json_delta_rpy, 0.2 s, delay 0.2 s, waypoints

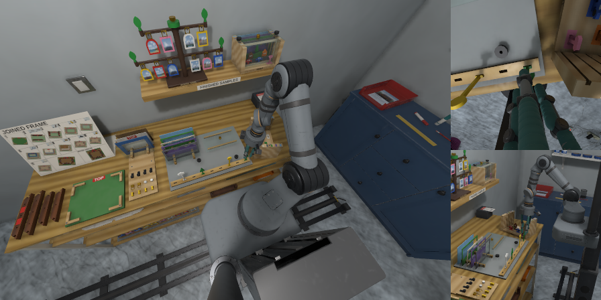R 391 -132 97, 0 11 -99, 50 -86 -9, 28. Camera 6 145 863, 51 -18 -84, -34 -94 0

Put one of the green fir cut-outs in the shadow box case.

{"arm": {"position": {"x": -0.4, "y": 0.2, "z": -33.6}, "rotation": {"roll": 0.1, "pitch": -0.2, "yaw": -0.6}}}
